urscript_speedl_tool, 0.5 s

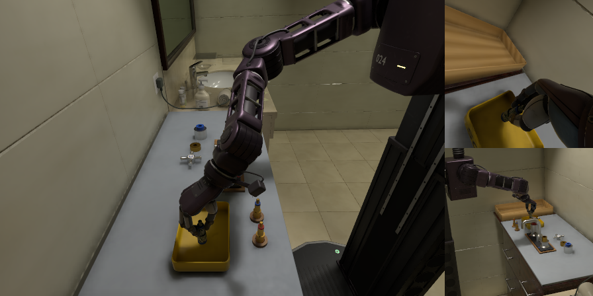R -58 408 328, -1 100 0, -92 -1 -39, 8, tips 13 27 104, 20 48 105, 5 47 105, -8 35 51, -18 34 46. Base. Camera 1321, -2 54 84, 100 3 0

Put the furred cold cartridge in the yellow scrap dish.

speedl(in_tool([0.003, -0.003, 0.057, -0.02, -0.04, 0.00]), a=5)
rq_move(255)
set_thumb([0.000, 0.000, 0.000])
set_index([0.001, -0.002, 0.000])
set_middle([0.000, 0.000, 0.002])
set_ring([0.000, 0.000, 0.000])
set_little([0.000, 0.000, 0.000])
set_base([0.000, 0.000, 0.000])
